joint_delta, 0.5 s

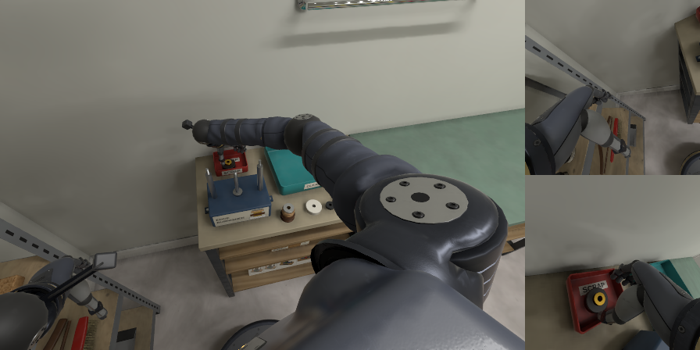R joints 64 33 -82 57 38 -82 108, 646 -381 64, 0 0 -100, 26 -97 0, 70, tips 15 4 125, 21 90 126, 4 89 126, -13 90 122, -27 92 108. L joints 32 33 -49 137 18 -107 60, 421 121 201, 0 0 -100, -100 0 0, 96, tips 15 12 123, 21 -106 124, 4 -106 125, -13 -107 122, -28 -104 102. Torso joints 779. Base. Head -43 50. Camera 107 -52 686, 47 -44 -77, -68 -73 0

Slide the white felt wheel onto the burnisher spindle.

R481745518796510497459501t500500500i500500500m500500500r500500500l500500500 L499501500500500501500500 B500500500
